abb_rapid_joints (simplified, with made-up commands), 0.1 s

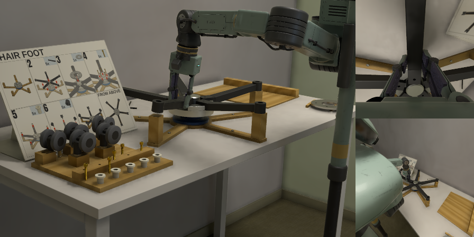R joints -103 106 87 118 78 80 -123, 567 294 98, 11 5 -99, 95 30 12, 32. Torso joints 600. Base. Camera -555 1611 513, 63 -73 -26, -75 -66 3
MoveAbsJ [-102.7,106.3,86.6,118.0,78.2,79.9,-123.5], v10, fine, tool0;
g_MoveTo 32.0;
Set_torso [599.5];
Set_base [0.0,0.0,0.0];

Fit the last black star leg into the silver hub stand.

MoveAbsJ [-100.1,106.7,87.9,114.9,75.9,82.6,-122.4], v150, fine, tool0;
g_MoveTo 0.0;
Set_base [-0.1,0.0,0.0];
